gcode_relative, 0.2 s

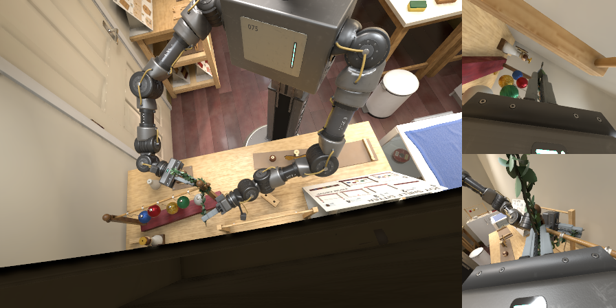R 603 -91 289, -14 99 -8, 99 14 -3, 7. L 696 7 204, 88 -47 -8, 20 21 96, 7. Base. Camera 655 253 1104, -25 -30 -92, -51 85 -14

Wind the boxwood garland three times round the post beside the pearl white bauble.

T1 G91 G1 X0.0 Y0.0 Z0.0 A0.0 B0.0 C0.0 S4.3
T2 G91 G1 X-6.4 Y10.4 Z0.0 A-2.6 B4.6 C6.2 S6.0
